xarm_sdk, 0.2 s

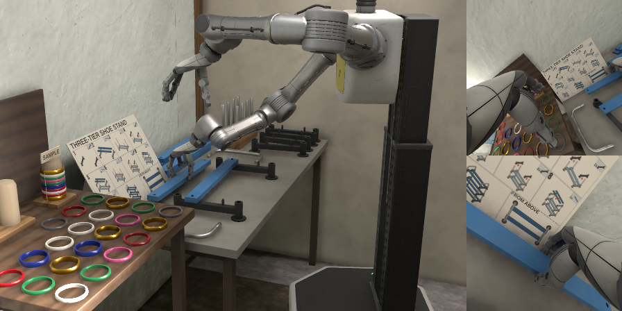R 690 -97 39, 0 0 -100, 95 -31 0, 39, tips 14 22 134, 26 77 135, 7 77 135, -11 45 61. L 595 322 433, 7 -2 -100, -97 25 -7, 104, tips 9 10 133, 25 -112 135, 6 -113 135, -11 -113 131. Base. Camera 355 2009 809, 6 -95 -31, -100 -7 0
right.set_servo_cartesian([690.3, -97.3, 39.2, -179.9, 0.0, 71.7])
right.set_gripper_position(322)
right.move_thumb(13.8, 21.6, 133.9)
right.move_index(26.0, 77.0, 135.3)
right.move_middle(7.1, 77.2, 135.0)
right.move_ring(-10.7, 44.8, 61.4)
left.set_servo_cartesian([595.3, 321.6, 433.5, -176.1, -0.1, -104.4])
left.set_gripper_position(850)
left.move_thumb(8.8, 9.9, 133.1)
left.move_index(24.9, -112.5, 134.8)
left.move_middle(6.5, -112.6, 135.3)
left.move_ring(-11.4, -113.2, 131.3)
base.move(0.0, 0.0, 0.0)

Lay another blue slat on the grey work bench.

right.set_servo_cartesian([689.2, -96.6, 46.7, -180.0, -0.1, 71.7])
right.set_gripper_position(203)
right.move_thumb(15.8, 47.5, 127.5)
right.move_index(24.5, 64.5, 132.1)
right.move_middle(6.1, 65.0, 131.1)
right.move_ring(-10.7, 46.3, 60.2)
left.set_servo_cartesian([595.0, 321.5, 433.5, -176.1, -0.1, -104.4])
